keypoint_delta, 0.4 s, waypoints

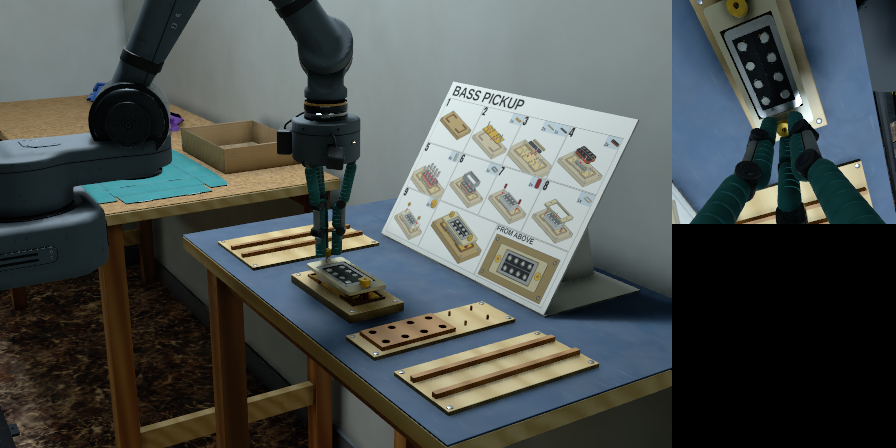R -17 431 1226, 0 100 0, -62 0 -79, 14. Base. Camera 493, 0 31 95, 100 1 0

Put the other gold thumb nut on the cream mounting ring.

R501507500490500488507500510 B500500500
